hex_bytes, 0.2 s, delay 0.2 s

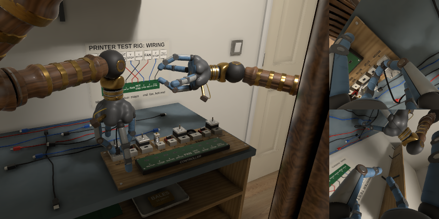R -7 198 856, -99 0 -15, 0 -100 0, 24, tips 0 -22 179, 146 0 158, 0 22 179, -143 0 160. L -155 411 678, -1 100 1, -89 0 -46, 7, tips 0 13 178, 115 0 177, 0 -14 178, -116 0 177. Base. Camera 451, 0 37 93, 100 -1 0

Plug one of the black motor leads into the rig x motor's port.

7FA7FD801800800800E028008008008008008008008008008008008007FC7FF802800800800DA58008227E57B480080F8008037E383780080C800800800
